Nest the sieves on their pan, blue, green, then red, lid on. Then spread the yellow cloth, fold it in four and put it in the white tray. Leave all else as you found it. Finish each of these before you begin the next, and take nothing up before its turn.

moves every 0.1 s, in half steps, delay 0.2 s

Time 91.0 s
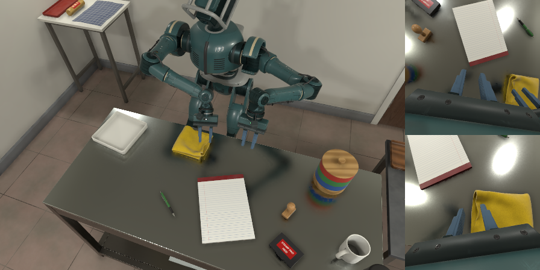C551 R493772459493583445401500513036e433704521 L539744427482591462410500543030e609719484

R415504560489526505500
R422512563486528505500
R435514554486526505500
R451514542489520505500e484498512
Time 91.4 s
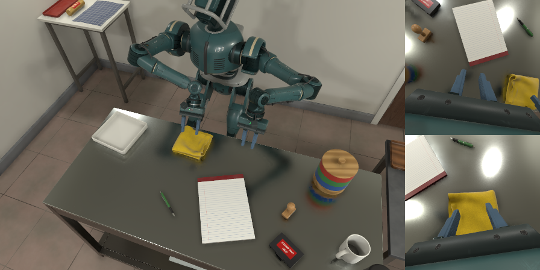C551 R475769470482580443405500530064e419699528 L538744427482591462410500543030e609719484

R471510525
R490504510498504501500
hold
hold
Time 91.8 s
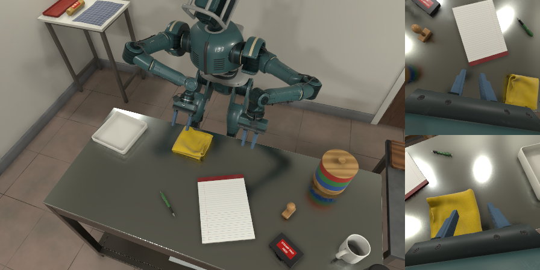C551 R464772479472574440410500543066e414698532 L538744427482591462410500543030e609719484

R500500500
hold
R502504499500500500490
R508526494
R516550491
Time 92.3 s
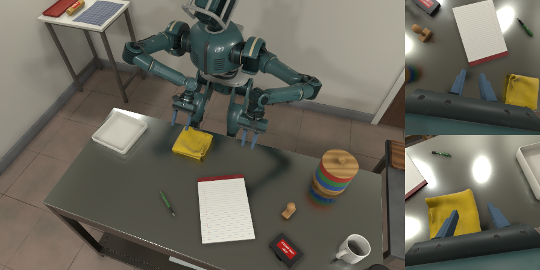C551 R463772479471574440410500544066e414699532 L538744427482591462410500543030e609719484

R514556492
R508550497
R503546500e515524487
R500542500500500500489e510520490
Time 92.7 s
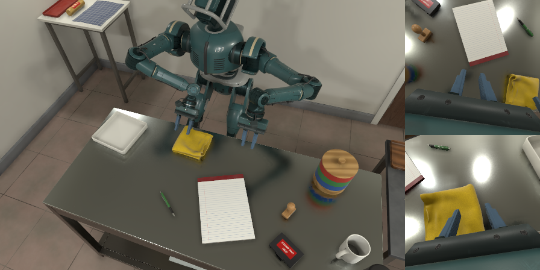C551 R466780478471574440410500544056e417705528 L538744427482591462410500543030e609719484

R500526500
R500510500500500500478
R498508501
R498508501501500502490
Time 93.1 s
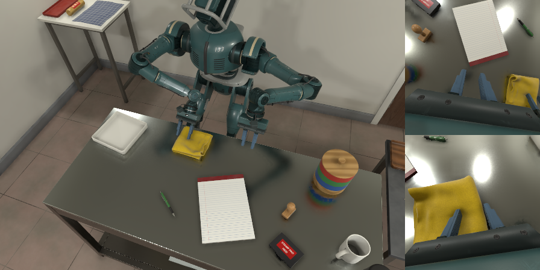C551 R467788477471574439410501544047e419709526 L538744427482591462410500543030e609719484

R497508502503500500490
R497506502503500500490
R497508502504500502490
R497508502504500502490
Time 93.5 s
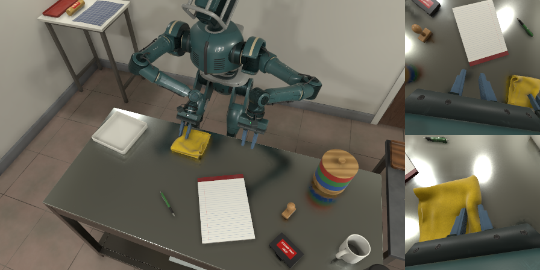C551 R467788477471574439410501544025e419710526 L539744427482591462410500543030e609719484

R497508502503500500491
R497506502503500500492
R497506502503500500493
R497504502503500500493
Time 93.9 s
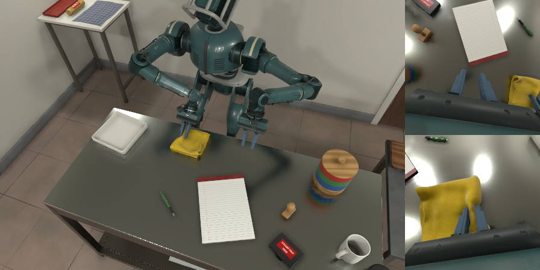C551 R467788477471574439410501543015e419710526 L539744427482591462410500543030e609719484

R497504502503502500493
R497506502503502500493
hold
hold
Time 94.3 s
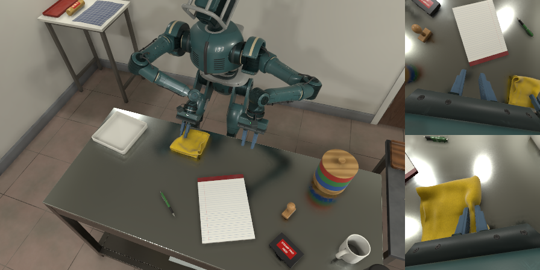C551 R467788477471574439410501544013e419709526 L538744427482591462410500543030e609719484

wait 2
R506474498
R513440493
R515412487e503446510
R511402485e503440515
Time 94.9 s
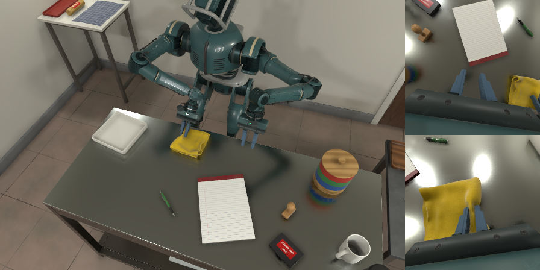C551 R468784477471574440410500544013e419708526 L538744427482591462410500543030e609719484

R499398481e492442523
R487402478e484448529
R474404477e480452534
R464408477e473458539
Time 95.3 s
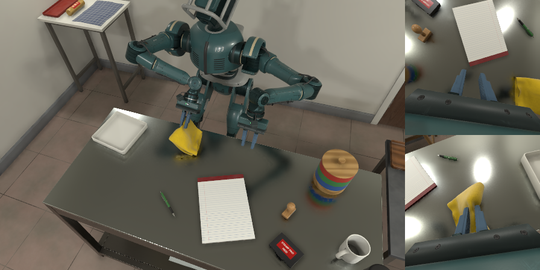C551 R468763473471575440410500544013e419696529 L538744427482591462410500543030e609719484

R443426482
R422444487
R408470495
R400488500
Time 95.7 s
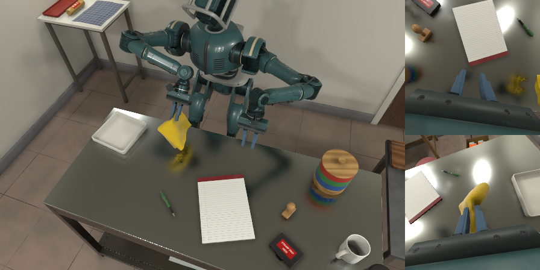C551 R458745469471575440410500544013e412688538 L539744427482591462410500543030e609719484

R396500503e441514562
R399502503e448514562
R416500503e458514552
R434500503e469512542
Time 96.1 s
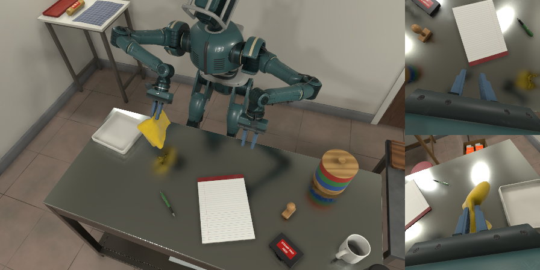C551 R436743469471574440410500544013e399689551 L538744427482591462410500543030e609719484

R460500502
R486500500
hold
R500500500
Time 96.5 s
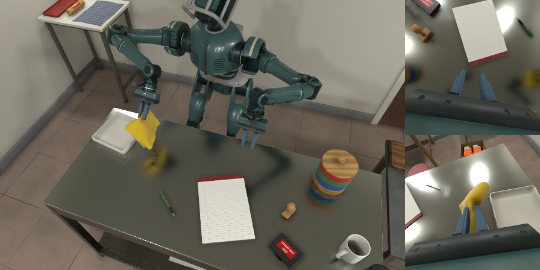C551 R424743469471574440410500544013e392692559 L538744427482591462410500543030e609719484

hold
hold
hold
hold
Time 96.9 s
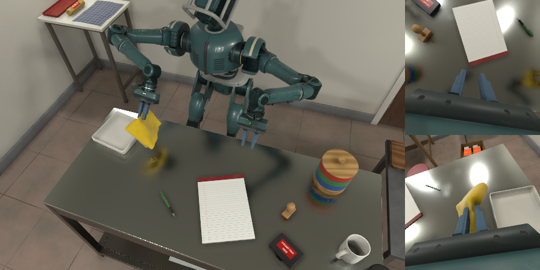C551 R424743469470574440410499544013e392692559 L538744427482591462410500543030e609719484

hold
hold
hold
hold
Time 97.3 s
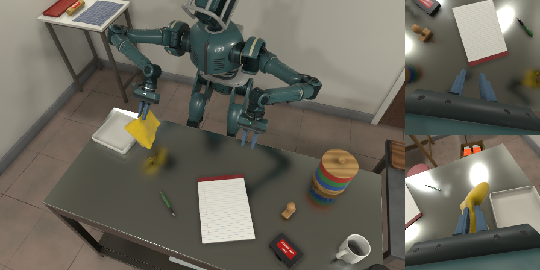C551 R424743469470574440410499544013e392692559 L538744427482591462410500543030e609719484

hold
hold
hold
R494502499499502498500
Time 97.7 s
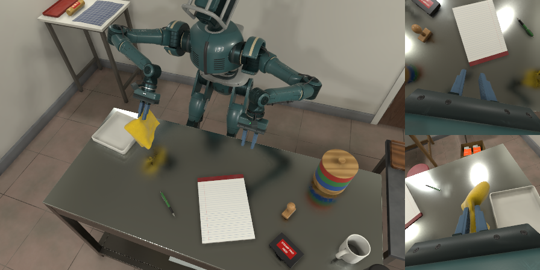C551 R424743469470574440410499544013e392692559 L538744427482591462410500543030e609719484

R473520500499510498500
R447540501500518500500
R437552511500518500500
R436556524500514500500
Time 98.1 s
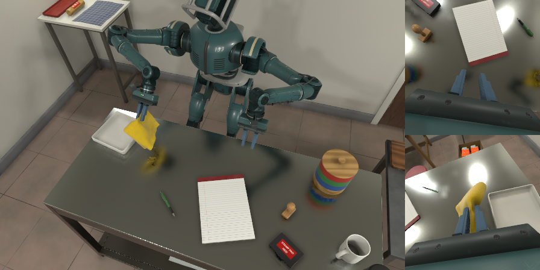C551 R420746469468574441412500548013e392693560 L538744427482591462410500543030e609719484

R440552536500508500500e475526540
R441546542e472522554
R439538546e474524560
R439534549e476526566
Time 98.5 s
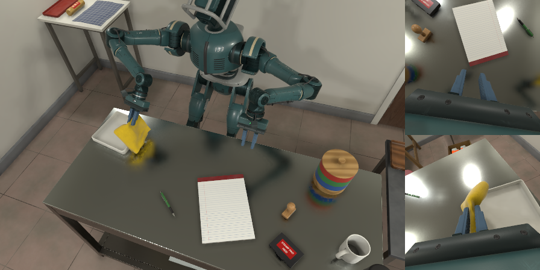C551 R406757474463574444417500555012e387700565 L538744427482591462410500543030e609719484

R439534549e479526567 Le502494506
R439536549e483526566
R440540547
R442544546
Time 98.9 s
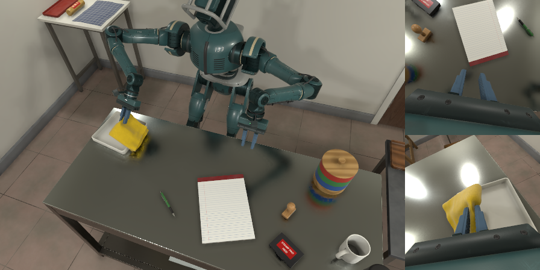C551 R392765485463574444417500555012e381705580 L539744427482591462410500543030e609719484

R443546543
R444548542
R454546535
R465544527
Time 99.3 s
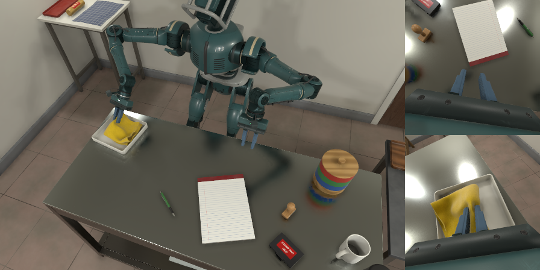C551 R380775494463574444417500555012e379712593 L538744427482591462410500543030e609718485

R477544519
R485542513
R493524507
R497508502
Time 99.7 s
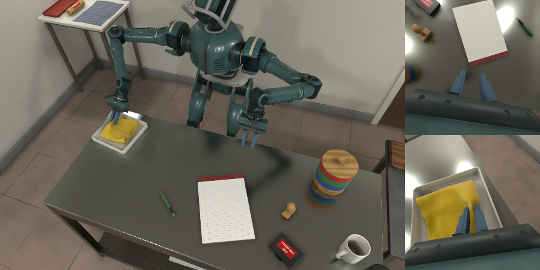C551 R373784500463574444417500555012e379716599 L538744427482591462410500543030e609718485

hold
hold
R503502500500500500530
R503500498
R505500497
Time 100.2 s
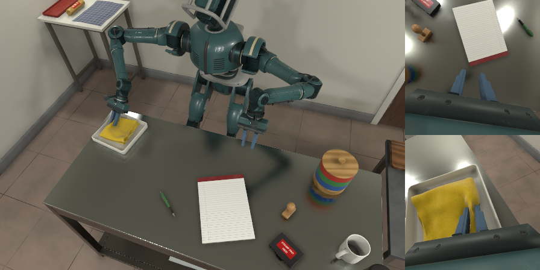C551 R372786500463574444416500555012e379717599 L538744427482591462410500543030e609718485

R507496495
R505482497
R502460496
R500432497
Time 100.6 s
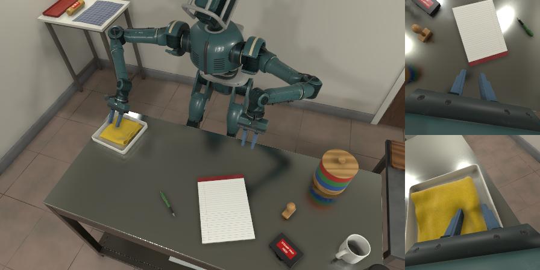C551 R373786500463574444416501555042e379717599 L538744427482591462410500543030e609718485

R500408497
R499398496
R499398491
R496400488
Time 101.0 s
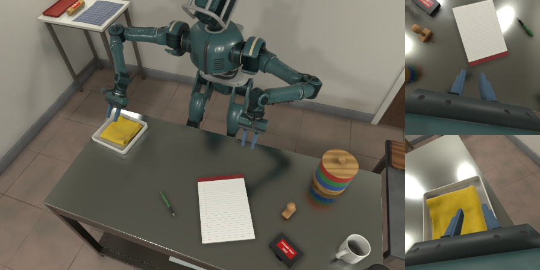C551 R373772499463574444416500555042e379715602 L538744427482591462410500543030e609718485

R495400486
R497412490e503468488
R499430491
R498460494
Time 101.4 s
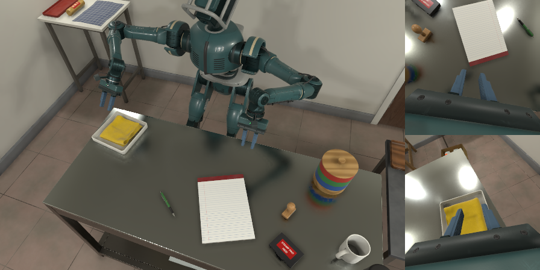C551 R373750497463574444416500555042e380710602 L538744427482591462410500543030e609718485

hold
hold
hold
R500500500
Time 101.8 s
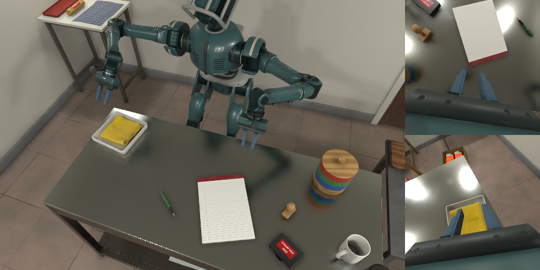C551 R373740496463574444416500555042e380707600 L538744427482591462410500543030e609718485

hold
hold
hold
hold
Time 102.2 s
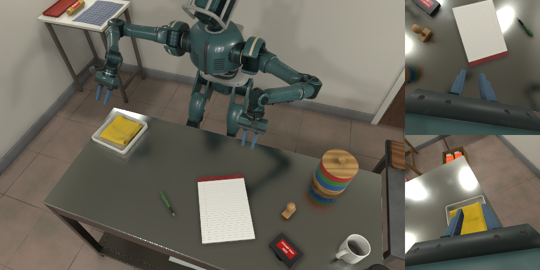C551 R373740496463574444416500555042e380707600 L538744427482591462410500543030e609718484

hold
hold
hold
hold
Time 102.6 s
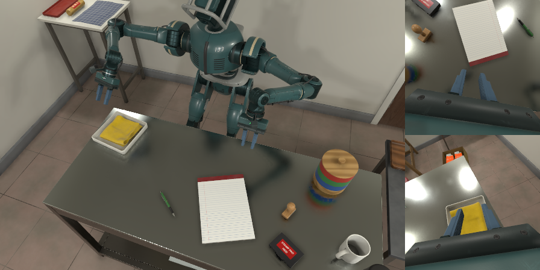C551 R373740496463574444417500555042e380707600 L538744427482591462410500543030e609718484

done
